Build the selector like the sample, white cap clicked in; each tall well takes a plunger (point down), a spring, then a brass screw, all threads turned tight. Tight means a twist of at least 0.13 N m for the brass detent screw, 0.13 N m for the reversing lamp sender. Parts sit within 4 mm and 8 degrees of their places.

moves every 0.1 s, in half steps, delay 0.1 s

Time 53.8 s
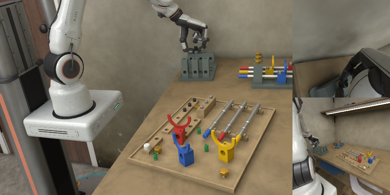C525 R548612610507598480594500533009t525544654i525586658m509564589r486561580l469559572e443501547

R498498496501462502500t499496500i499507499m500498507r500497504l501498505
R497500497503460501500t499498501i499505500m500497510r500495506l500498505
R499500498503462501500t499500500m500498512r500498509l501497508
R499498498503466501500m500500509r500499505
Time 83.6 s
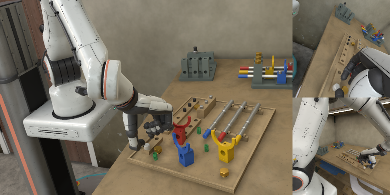C525 R488619438500600500561499579013t524542654i525591656m509561605r486557594l469555584e431501487

hold
hold
R499498503
R497498503
hold
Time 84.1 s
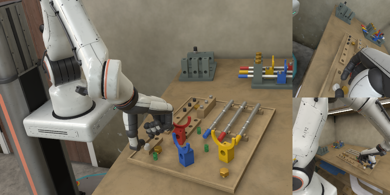C525 R488619438500600500561500579013t524542654i525591656m509561605r486557594l469555584e431501488

hold
hold
R498510501
R496520502
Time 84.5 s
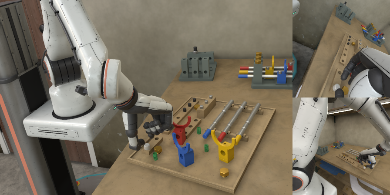C525 R487620438500600500561500579013t524542654i525591656m509561605r486557594l469555584e431501487

R498518501
R499512503
R499506503
hold
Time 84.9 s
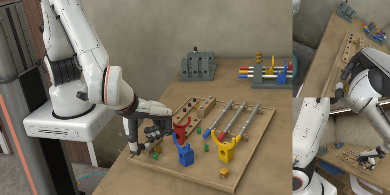C525 R487623439500600500561500579013t524542654i525591656m509561605r486557594l469555584e432502486

hold
Rt500504500i500497500
Rt500506500i500495500
R500500500
Ri501495500
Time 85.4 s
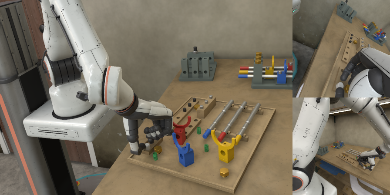C525 R487623439500600500561500579006t525547654i525587657m509561605r486557594l469555584e432502486

Ri501495500
Rt500502500i501495500
Rt500503500i500495500
Rt500500499i500498499
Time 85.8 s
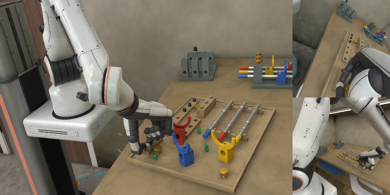C525 R487623438500600500561500579002t524548655i526583657m509561605r486557594l469555584e432502486

Rt500502498i500497498m500500498r500501497l501500498
Rt501504498i501495498m500500496r500500496l501501497
Rm500500496
Ri500497499m500500497r499501497l500501498
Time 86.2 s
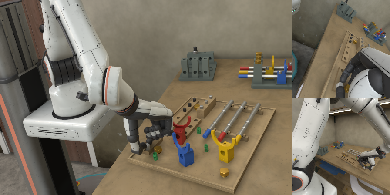C525 R487623438500600500561500579001t525549654i526581657m509562602r486557591l470556581e432502486

Rt500504499m500500498
Rl500500499
Rr500500499
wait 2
R499488503
R499474503
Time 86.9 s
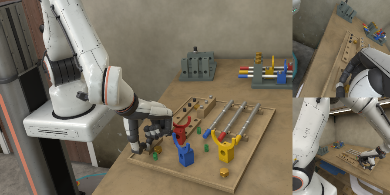C525 R487623439500600500561500579001t524549654i526581657m509562600r486558588l469557580e432502486

R502464504t501504498i501496498m500500499
R503458507500502500500
R507452519t501506498i501495498m500501498r500501498l501500498
R513448534500504500500
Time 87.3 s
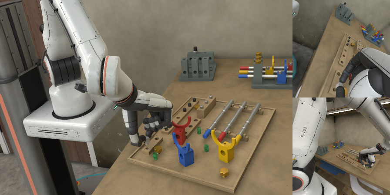C525 R488615440501600500561500579001t524549654i526581657m509562599r486558588l470557580e429499492

R523452555500506500500t501507497i501494497m500500497r500501497
R529456572501506502500t501508497i501492497l500501498
R535462585501508502500
R538470591502508499500t501509497i502491496m500501498r500501498
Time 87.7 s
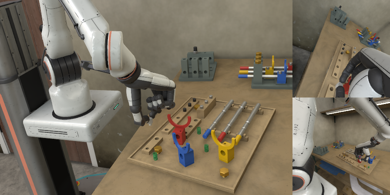C525 R493604453500600499565501576001t525549655i526581657m509562596r486559585l470557577e425495505

R538478597501508497500
R541482598501508497500t501511495i502490494m500501498r500501498l500500498
R541486598502508499500
R541490598502508499500t501513494i501488494m500500498r499501498l500501498
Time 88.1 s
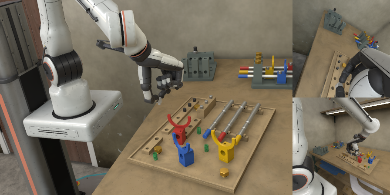C525 R502600474499600499569501572001t524549655i526581657m509563594r486560583l469558576e419492517

R540494596503510497500
R540496596503510497500t502514494m500500497r500501498l501501499
R540498596501508497500t502514493i503487493l501500499
R542498600500508496500
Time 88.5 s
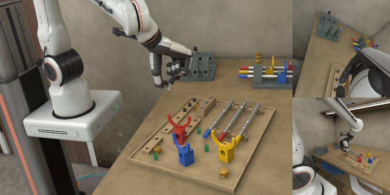C525 R511599496498600499574502567001t524550655i526581658m509563591r486561581l469559574e412492523

R541498598502508495500t502514493i503486492m500501499r499501498l500501499
R540498596503510497500
R541498598503510497500
R541498598502508495500
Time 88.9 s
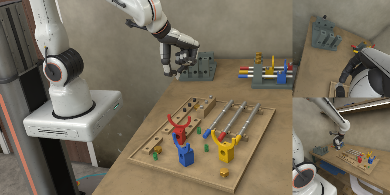C525 R520599518498600499579502562002t524550655i526581658m509564590r485561580l469560573e409492523

R541498598502508495500
R543498597503508497500
R542498595503508497500
R543498597503510497500
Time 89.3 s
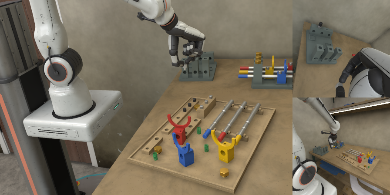C525 R530599540498600499582502557002t524550655i526581658m509564590r485561580l469560573e413492522

R544496599502510495500
R542498600502508495500
R541500598503508497500
R542500595503508497500
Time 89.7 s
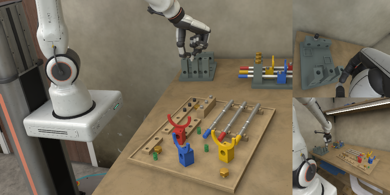C525 R539599561499600499586501551002t524550655i526581658m509564590r485561580l469560573e422493524

R544500599503508497500
R542502600503508497500
R540504596503508497500
R542506595503508497500
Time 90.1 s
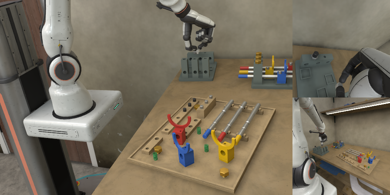C525 R548600583499600500589501545002t524550655i526581658m509564590r485561580l469560573e434495530

R538510586501508497500
R533514575501508497500
R528518564503506497500
R522520547503504497500
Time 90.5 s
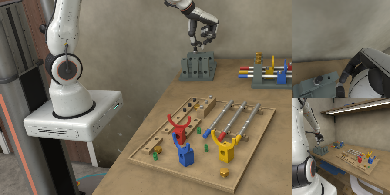C525 R556602602499600500592501540002t524550655i526581658m509564590r485561580l469560573e444499539

R513524529
R505524511
R501516502
hold
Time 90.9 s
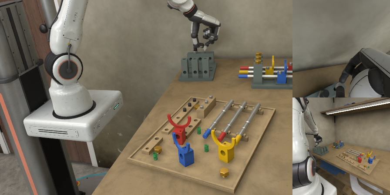C525 R558608607499600501592500539002t524550655i526581658m509564590r485561580l469560573e448501542

hold
hold
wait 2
R500498496
hold
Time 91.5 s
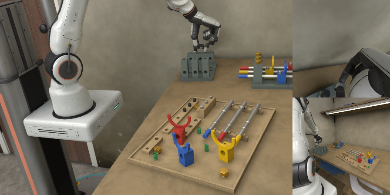C525 R558608607500600501592500539002t524550655i526581658m509564590r485561580l469560573e448501542

hold
hold
R497498497501502493500
R492498497501502488500
R491500500
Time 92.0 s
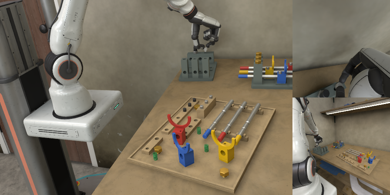C525 R558608607503600501592497538002t524550655i526581658m509564590r485561580l469560573e446500541

R496504500501500497500
R499506498
R499506498
R499506498
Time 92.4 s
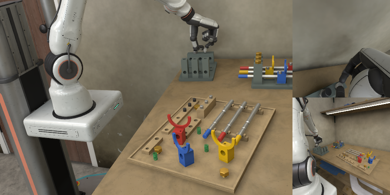C525 R558609607505600502592494538002t524550655i526581658m509564590r485561580l469560573e446500541

R499506498
hold
hold
R499494498
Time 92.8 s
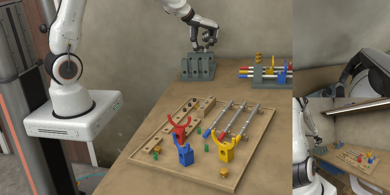C525 R558610607505600502592494538002t525549655i526581657m509564590r485561580l469560573e446501541

R499484498
R499482498
R499484498501498497500
R499490498
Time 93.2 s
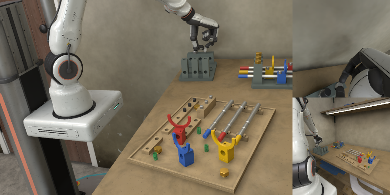C525 R558608607506600502592494538002t525549655i526581657m509564590r485561580l469560573e445500541

R499496498500500500500
hold
R497498499
hold
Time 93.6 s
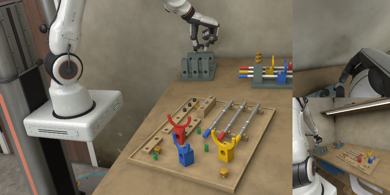C525 R558607607506600502592494538002t525549655i526581657m509564590r485561580l469560573e445500541

hold
hold
R497498499
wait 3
R498500501496500502500
R498502501493500503500
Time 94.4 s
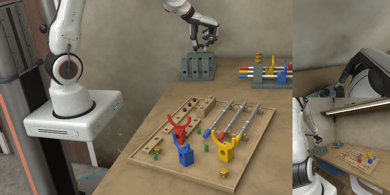C525 R558607607505600501592495538002t525549655i526581657m509564590r485561580l469560573e445500541

R498504501
R499504498
R499506498
R499506498
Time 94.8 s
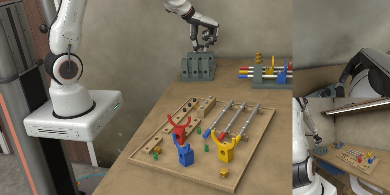C525 R558609607504600499592496539002t525549655i526581657m509564590r485561580l469560573e446501542

R497506499
R497504499
R499504498
R499500498
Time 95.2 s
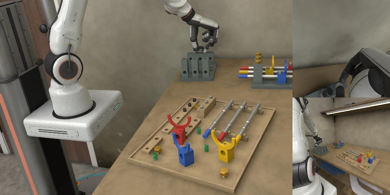C525 R558610607504600499592496539002t525549655i526581657m509564590r485561580l469560573e447501542

hold
hold
R499502498
R499506498
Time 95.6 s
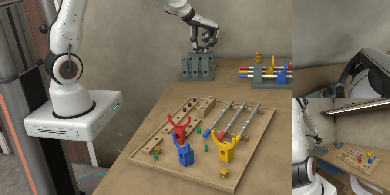C525 R558610607504600499592496539002t525549655i526581657m509564590r485561580l469560573e447501542

R499510498
R499512498
R499514498
R497514499
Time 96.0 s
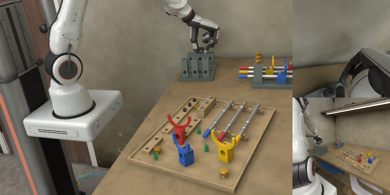C525 R558611607505600499592496539002t524549655i526581657m509564590r485561580l469560573e447501542

R497514499
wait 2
Rt503515494i502487494m500500499r500500499
R497512499
R497508499
R497502499
R497498499
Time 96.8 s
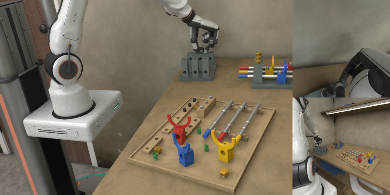C525 R558611607505600499592496539002t524549655i526581657m509564589r485561580l469560573e447501542

R497496499
R497492499
R497490499
Rt503514493i502488493
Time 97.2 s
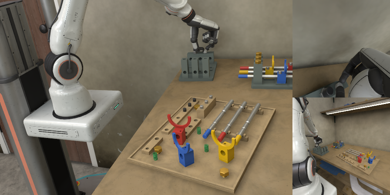C525 R558611607504600499592497539002t524550656i526581658m509564589r485561580l469560573e447501542

Rt503515492i502487492
Ri503487492
hold
R499492498500502500500t502510495i502491495
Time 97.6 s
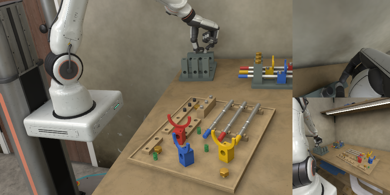C525 R558611607504600499592497539001t525550656i526581658m509564589r485561580l469560573e447501542

Rt500502499i500498499
Rt499499500i499501500
Rt499498500i499502500
Rt500498500i500503500
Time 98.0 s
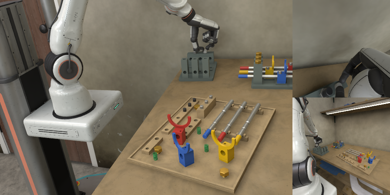C525 R558610607504600499592496538002t525549656i526581658m509564589r485561580l469560573e447501542

Rt500494499i499507499m500498506r500497504l501497503
R497500499t500492499i499510499m500497510r501496505l500498504
Rt500495499i499508499m500498512r500497509l501497508
Ri500504500m499500509r500499507l501499505
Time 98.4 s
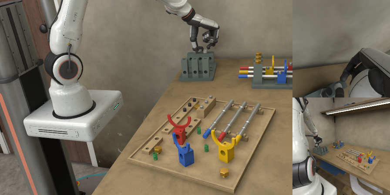C525 R558610607504600499592497538012t524542655i525590657m509561597r486558584l469557576e447501542

Rm499501506r500499505
Rr500500503l501500502
Ri500499500m500500502r500500503l500500502
Rr500500503l500500502
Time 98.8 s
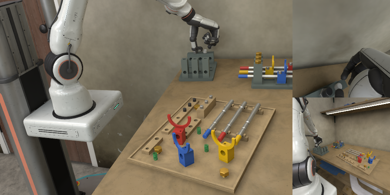C525 R558610607504600499592497538014t524541655i525592657m508562604r486557591l470556581e447501542

Rl500500502
Rl501500502
hold
Rl501499501
R499494498
R499486498
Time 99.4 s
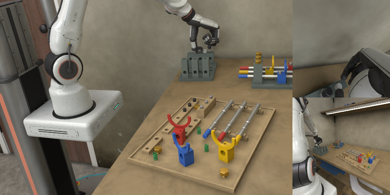C525 R558610607504600499592497538014t524541655i525592657m509561605r486557593l470556584e447501542

R497478495
R492476484500506500500
R488480468500514500500
R485484454500520500500
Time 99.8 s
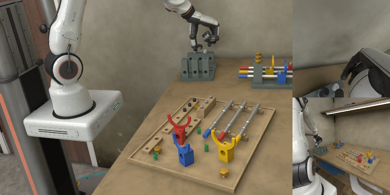C525 R557606605504600499594497535014t524541655i525592657m509561605r486557593l470555584e443499540

R481488440501524502500
R477490431501528502500
R475492423499532503500
R475494417499534503500
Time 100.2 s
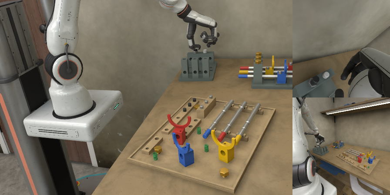C525 R553604591503600500599497516014t524541655i525592657m509561605r486557593l470555584e436496535

R473496413499536503500
R471498410499536503500
R473498413499536503500
R473498418499534503500
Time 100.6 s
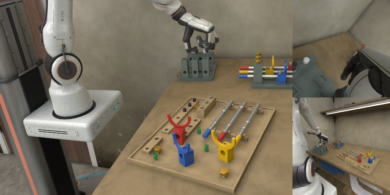C525 R548603572502600501599498488014t524541655i525592657m509561605r486557593l470555584e428494529

R475498421499532503500
R478498429498530501500
R480498439498526501500
R483498448499520503500
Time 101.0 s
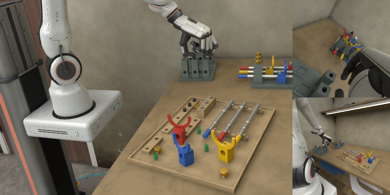C525 R543603556501600501594499465014t524541655i525592657m509561605r486557593l470555584e423493526

R489498461499516503500
R493500479
hold
hold
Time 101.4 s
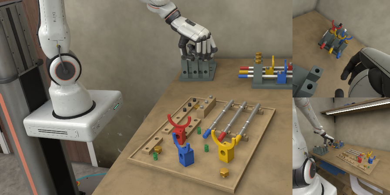C525 R541603549500600502590500457014t524541655i525592657m509561605r486557593l470555584e422493525

R499498498498500501500
hold
hold
Ri500501501
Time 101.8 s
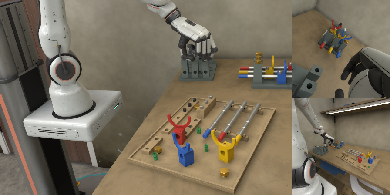C525 R541603549500600501590500457014t524541655i525592657m509561605r486557593l470555584e422493525

Rt500494508i498508510
Rt500477520i496528520
Rt500463522i497545518
Rt498457512i499540508
Rt497466501i501521500
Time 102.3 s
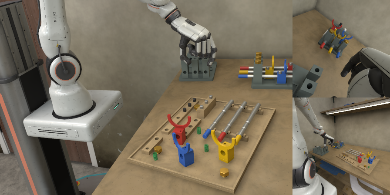C525 R541603549500600501590500457064t524511677i521631679m509562605r486557593l470555584e422493525

Ri501511498
Rt499492498
hold
hold
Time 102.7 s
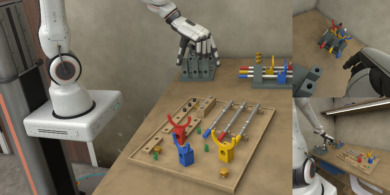C525 R541603549500600501590500457098t522485675i522648676m509562605r486557593l470555584e422493525

Rt500499500
hold
hold
hold
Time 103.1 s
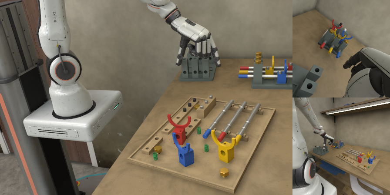C525 R541603549500600501590500457100t521484675i522648676m509562605r486557593l470555584e422493525

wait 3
R493488485t500507502i500488502
R489478472t500513502i500482502
R485478454498500501500t500514501i500484501
R481482440i500488500
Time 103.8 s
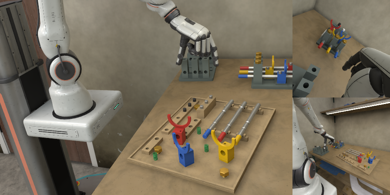C525 R540600545500600501590500457084t521492677i522633678m509562605r486557593l470555584e418492523

R476486425498500501500i499488500
R471488414496500502500i500488500
R470490406t500502498i500488500
R467492401496500500500t500508500i500488500
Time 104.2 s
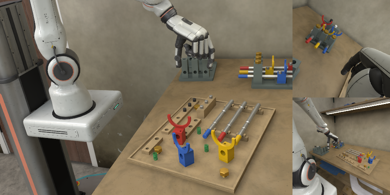C525 R534597528499600499590500457068t522500677i522618678m509562605r486557593l470555584e408492521

R467494401494502501500t500512500i500488500
R467496401495502503500t500511500i500488500
R468496398495500503500t500510500i500495500
R467498396495500503500t500511500i500495500
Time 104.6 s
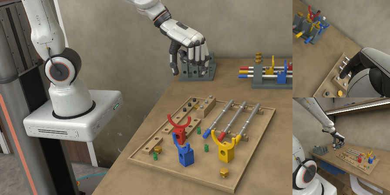C525 R527596506498600497590500457048t522513677i522603678m509562605r486557593l470555584e400493523

R469496400t500511500i500496500
R467498401495502503500t500511500
R466498399t499512500
R468500398494500501500t500502499i500496499
